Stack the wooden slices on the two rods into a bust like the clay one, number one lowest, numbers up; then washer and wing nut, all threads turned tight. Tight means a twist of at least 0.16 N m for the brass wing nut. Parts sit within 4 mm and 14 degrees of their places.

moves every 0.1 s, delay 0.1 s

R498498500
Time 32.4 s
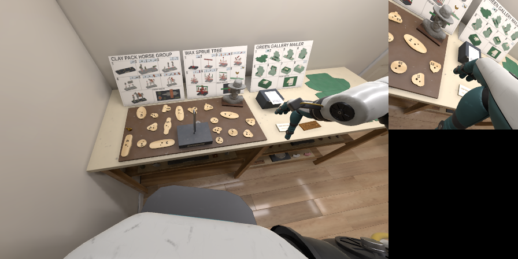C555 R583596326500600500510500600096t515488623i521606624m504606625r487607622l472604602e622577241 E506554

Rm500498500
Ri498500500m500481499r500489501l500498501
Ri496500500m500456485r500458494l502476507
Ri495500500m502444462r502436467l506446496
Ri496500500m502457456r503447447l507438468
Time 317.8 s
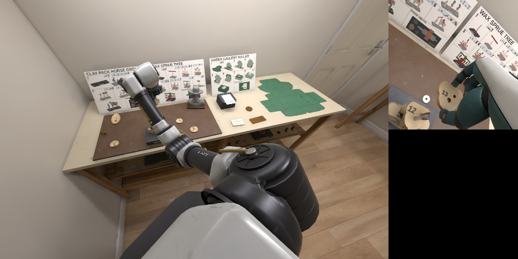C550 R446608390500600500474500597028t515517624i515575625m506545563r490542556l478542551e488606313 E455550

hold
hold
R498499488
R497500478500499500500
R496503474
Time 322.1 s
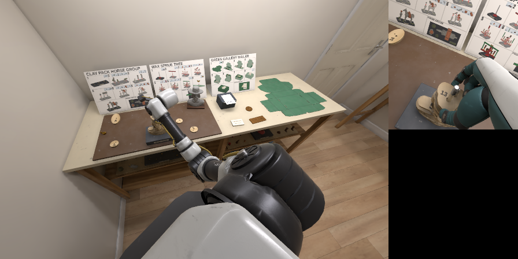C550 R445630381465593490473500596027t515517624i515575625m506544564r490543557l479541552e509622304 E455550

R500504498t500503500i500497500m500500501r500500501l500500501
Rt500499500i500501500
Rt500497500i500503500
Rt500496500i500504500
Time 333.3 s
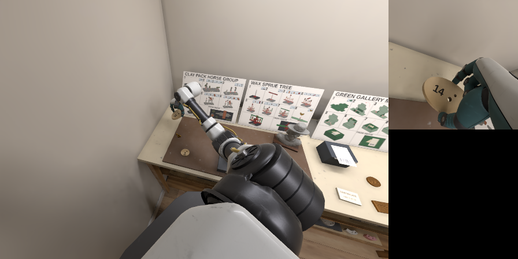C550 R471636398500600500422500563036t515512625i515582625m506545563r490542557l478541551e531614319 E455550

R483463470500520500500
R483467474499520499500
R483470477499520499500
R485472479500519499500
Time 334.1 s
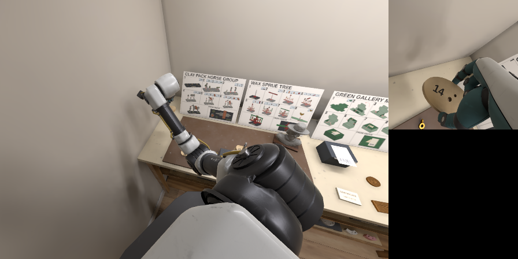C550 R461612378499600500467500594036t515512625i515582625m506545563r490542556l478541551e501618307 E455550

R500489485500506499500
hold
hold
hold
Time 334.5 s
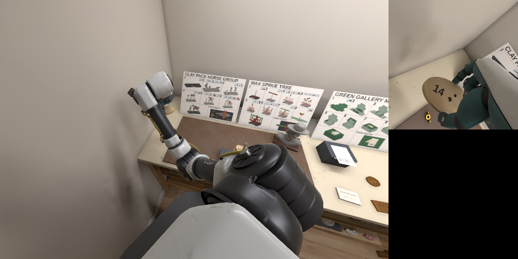C550 R461609374500600500475500597036t515512625i515582625m506545563r490542556l478541551e497617305 E455550

hold
hold
B496500493
R500498498 B488500479
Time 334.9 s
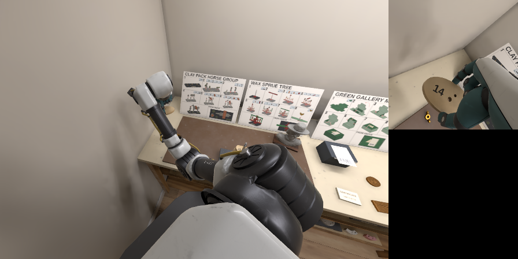C550 R461609374500600500474500597036t515512625i515582625m506545563r490542556l478541551e497617304 E455550

B479499464
B471499452
B464500441
B459500432
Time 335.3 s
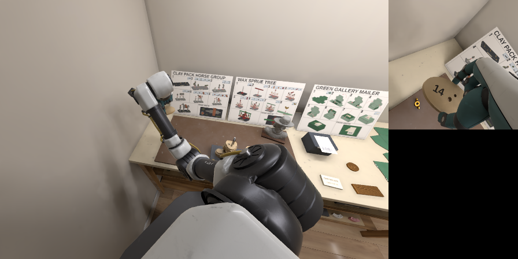C550 R462609373500600500474500597036t515512625i515582625m506545563r490542556l478541551e502618302 E455550

B456500427
B456501425
B458501428
B460501432
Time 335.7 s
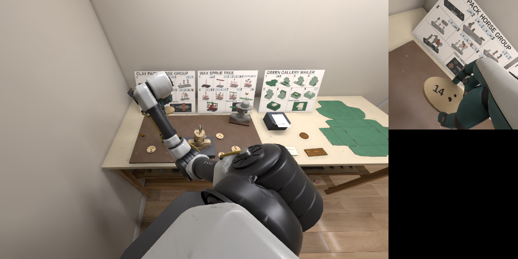C550 R461608373500600500474500597036t515512625i515582625m506545563r490542556l478541551e499617303 E455550

B464500439
B471500450
B478500464
B487500478
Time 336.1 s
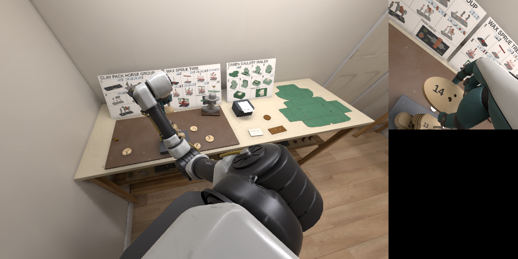C550 R460608374500600500474500597036t515512625i515582625m506545563r490542556l478541551e497617305 E455550

hold
hold
hold
hold
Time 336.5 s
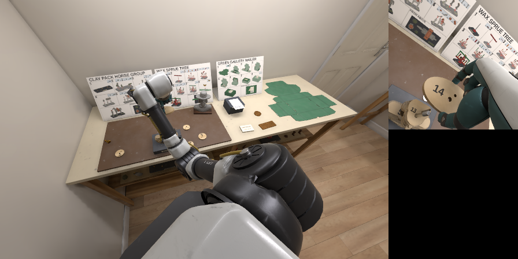C550 R461609374500600500474500597036t515512625i515582625m506545563r490542556l478541551e496617305 E455550

hold
hold
hold
hold
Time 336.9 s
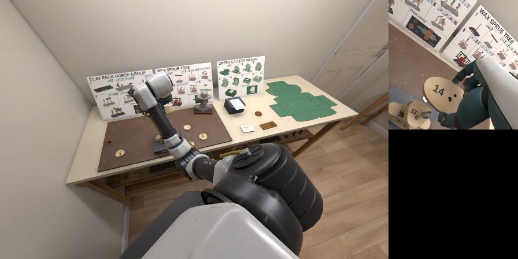C550 R461609374500600500474500597036t515512625i515582625m506545563r490542556l478541551e497617304 E455550

hold
R498499489
R497500479
R496502474
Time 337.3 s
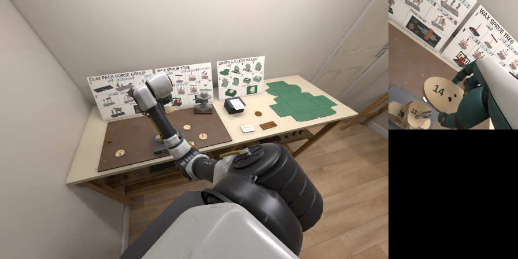C550 R461609373500600500474500597036t515512625i515582625m506545563r490542556l478541551e496618303 E455550

R496505477
R497506486500499500500
R499504494
R500503499
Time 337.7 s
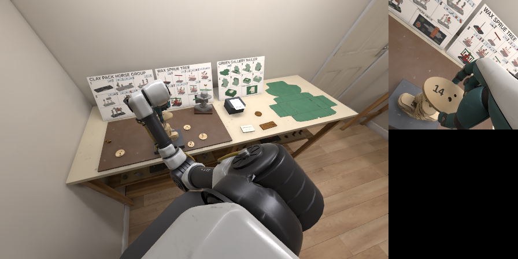C550 R459611365500600500474500597036t515512625i515582625m506545563r490542556l478541551e493620295 E455550

R500502500
R500502499
R500501498
hold
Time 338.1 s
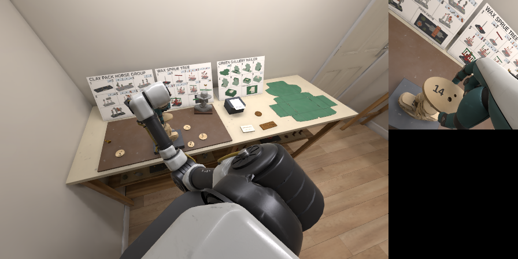C550 R459612365500600500474500596036t515512625i515582625m506545563r490542556l478541551e493621294 E455550

hold
hold
R500505499499500504500t501510499i501491499r499501500
R501510499498500508500t501508500i500492500
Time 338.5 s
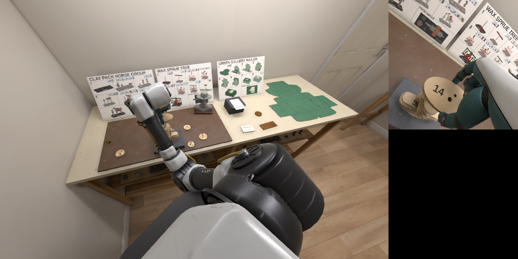C550 R459614365498600499474500596036t515512625i515582625m506545563r490542556l478541551e495622294 E455550

R503509499497500513500t501507500i500493500
R504503500496500517500t500506500i500494500m500500501r500500501l500500501
R504499500495500519500m500500502
R504499499495500519500i501495500r500499502l501499502
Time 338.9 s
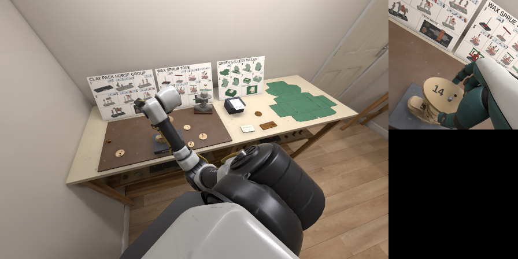C550 R460616365477597494474500596037t516511625i515582625m506545564r490543557l478541552e511626298 E455550

R503500499495500518500t500505500m500500502r500499502
R502500499495500516500
R500499498499500504500m500499502r500500501l500500501
R497498498503500491500i500495500r500500501
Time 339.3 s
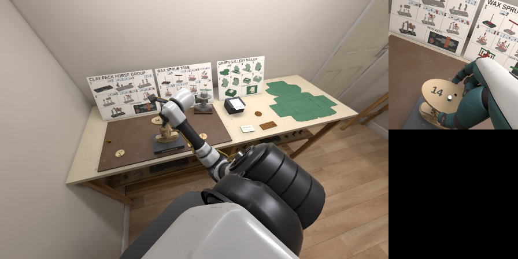C550 R460617365460591489474500596037t516511625i515582626m506544566r490542559l478540553e527626302 E455550

R495499497503500489500
R496502498
R500504499500500500500m500500501l501500501
R502504500499500502500
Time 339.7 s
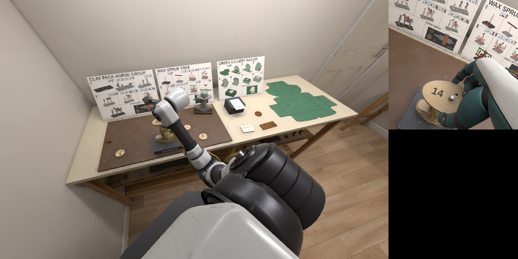C550 R460618365469595491474500596037t515511625i515582626m506544567r490542559l478541554e518626299 E455550

R502504499499500503500r500500501
R500505498499500503500
hold
hold
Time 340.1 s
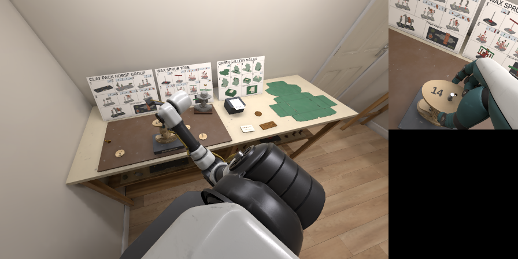C550 R460620365465593490474500596037t516511625i515583626m506544568r490542560l479540555e522627299 E455550

R500499499
R500499499
hold
hold
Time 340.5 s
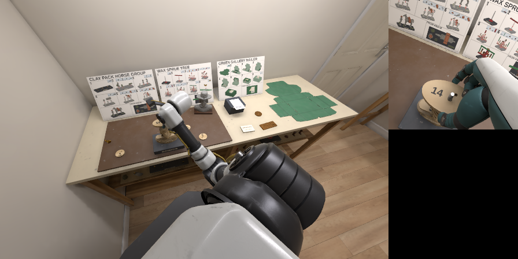C550 R460620365465593490474500596037t516511625i515582626m506544568r490542560l479541555e523627299 E455550

R499510499t499507499i500493499
R499520499t500511499i501489499m500500499r500500499l500500499
R500522498t500513499i501488499m500500497r500500497l500500498
R500516499t501509499i501491499m500500498r500500498
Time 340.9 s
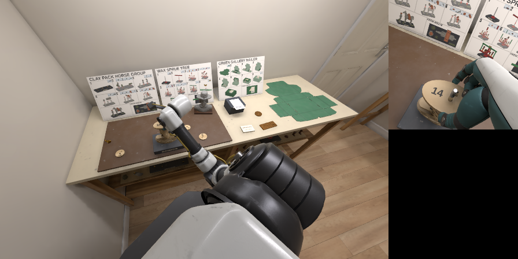C550 R460626365465593490473501596036t515512625i515582625m506544567r490542559l478540554e525628296 E455550

R500508499t500503500i500497500m500500501r500500501l501500500
Rt500498500i500501500l500500501
Rt500496500i500504500
R500499499t500495500i500505500l500500501
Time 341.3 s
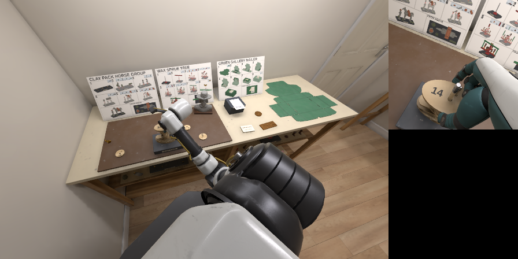C550 R460629365465593490474500596039t516510625i515584625m506544568r490542560l478540554e526629294 E455550

hold
Ri500503500m500500503r500500502l500500502
Rm500500504r500498503l501499503
Rm500500505r500498503
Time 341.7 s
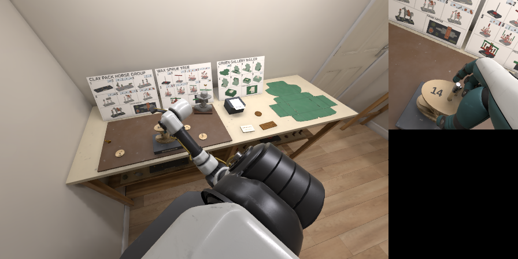C550 R460629365465593490474500596045t516506625i515588625m506544570r490541562l478540556e526629294 E455550

Rr500499503l501499503
Rt499500500m500500502l500500502
Rm500500501r500500502l500500502
Rm500500501
Rr500500501
R502494500t500501500i500497500
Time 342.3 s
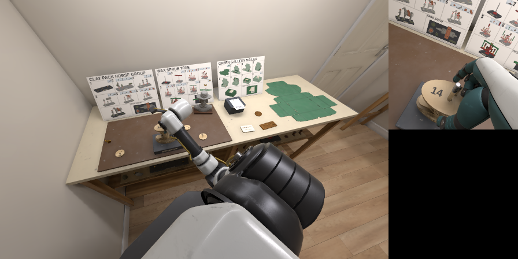C550 R460629365465593490474500596045t515506625i515588625m506544574r490540566l479539560e526629294 E455550

R508487501t500505500i500493500m500500499r500500499l500500499
R519481504501502500500t500501500i500498500m500500501r500500501l501500500
R531478506501505499500t500506500i500494500m500500499r500500499l500500499
R537480506500510499500t500500499i500502500m500500501r500500501l500500501
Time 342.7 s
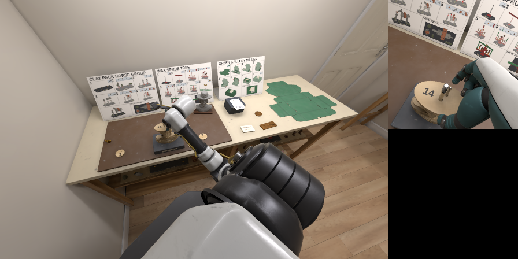C550 R467623367466594492477500597040t515508625i515584625m506544574r490540566l479539559e536626301 E455550

R537485505500514498500
R534494503500518497500t500498500i500503500
R531505502500519496500
R530516502500519495500
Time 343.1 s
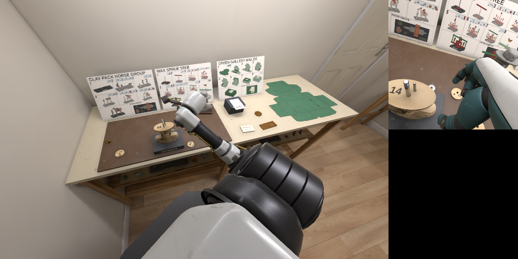C550 R481621369468595499499500600041t515508624i515585625m506544574r490540566l478539560e550621304 E455550

R532526503500518494500
R534532503500519494500
R535536504499519495500
R534536504499519495500
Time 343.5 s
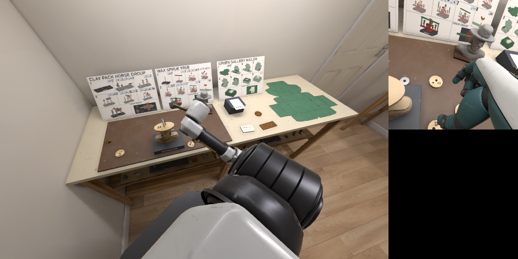C550 R496633371475597506525500597041t515508625i515585625m506544575r490540566l478539560e558621298 E455550

R533534505499519495500
R533533505499519496500
R533532505499519496500
R529530505499516497500
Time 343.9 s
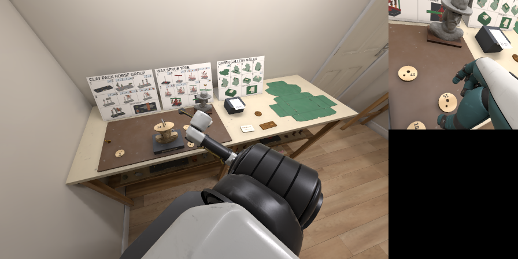C550 R508646373482598509547500588041t515508625i515585625m506544575r490540566l478539560e562621294 E455550

R520526503499512498500
R511518502499507499500
R504508500
R500501500500501499500
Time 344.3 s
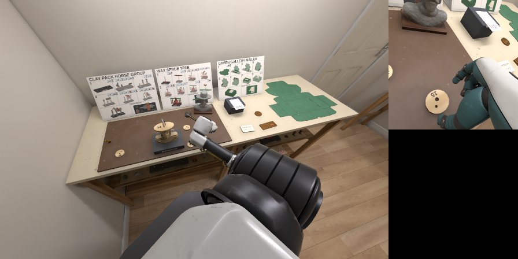C550 R516656374485598510559501580041t515508625i515585625m506544575r490540566l478539560e564621292 E455550

hold
hold
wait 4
R498499500
hold
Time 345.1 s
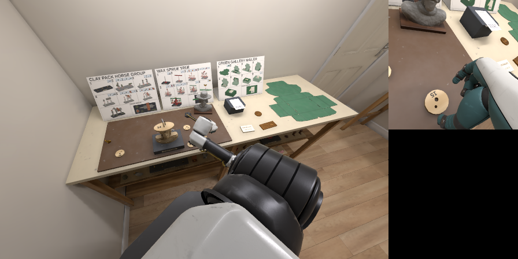C550 R516656375486598510560500580041t515508625i515585625m506544575r490540566l478539560e563621292 E455550

hold
hold
R496509503t500501500
R492519505
